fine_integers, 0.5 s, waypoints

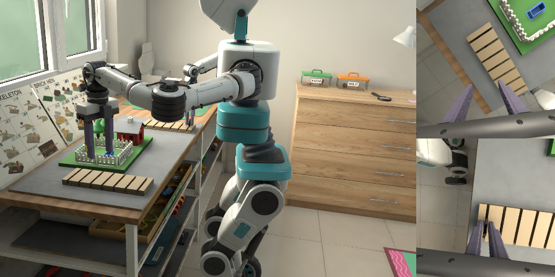R 280 -400 52, 0 0 -100, 99 -15 0, 14. L 500 299 159, 0 0 -100, -53 -85 0, 62. Base. Camera 110 1440 641, 4 -94 -34, -100 -6 5
28035,-40011,5171,23859,20430,-35,1410,49992,29938,15948,-30185,8650,3,6223,0,0,0

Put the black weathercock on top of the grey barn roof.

28031,-40005,6571,23856,20439,-28,37,49991,29934,15949,-30185,8651,3,6223,-1,-2,2
